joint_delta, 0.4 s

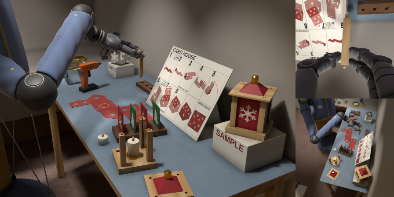R joints 72 8 -69 120 -72 -60 41, 677 320 246, 65 60 -48, -68 74 1, 13, tips 0 -18 176, 15 18 178, -15 18 179. Torso joints 610. Base. Camera 1301 -1001 644, -37 84 -39, 92 40 -1

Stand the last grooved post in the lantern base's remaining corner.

R616604437592485572640487t500511496i500492497m500490497 T501 B500500500
